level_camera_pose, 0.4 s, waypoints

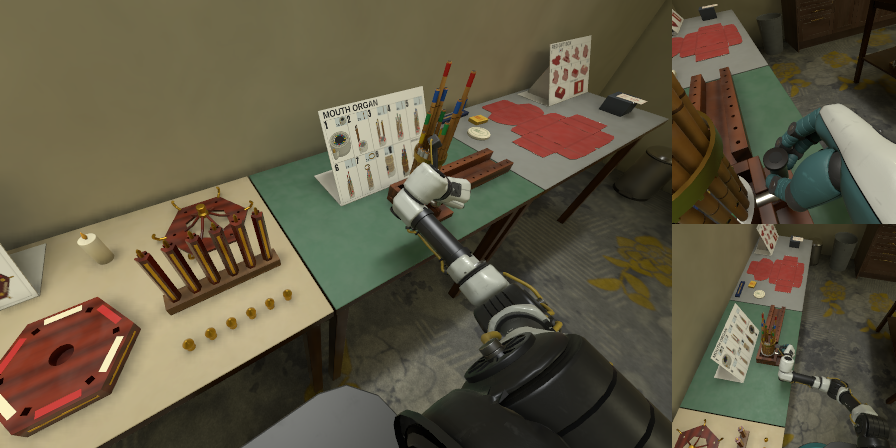R 329 504 614, 8 73 67, 99 -2 -10, 12, tips 16 30 124, 24 58 125, 5 57 125, -10 43 56, -22 42 50. Base. Head -32 44. Camera 625, 2 73 69, 100 -2 0
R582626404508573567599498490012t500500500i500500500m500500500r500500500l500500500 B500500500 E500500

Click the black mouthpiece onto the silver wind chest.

R582629404508574567599498490000t499521493i498491497m500487494
